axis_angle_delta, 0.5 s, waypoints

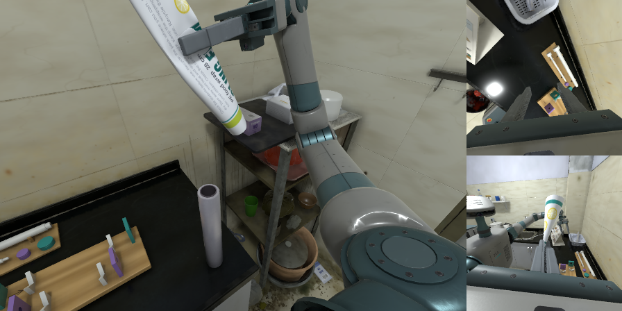R 430 -233 1337, -8 98 -18, 98 5 -17, 2. L 628 478 1056, 28 -28 -92, 80 -46 39, 70. Base. Head -41 35. Camera 121 -57 1384, 61 -53 -58, -65 -76 0

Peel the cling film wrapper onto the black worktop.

right position: 1.8 1.3 1.2; rotation: -0.83 0.26 0.49 24.3; gripper: 0.4
left position: 0.0 0.0 0.0; rotation: -0.95 0.07 -0.31 0.1
base: 0.0 0.0 0.0
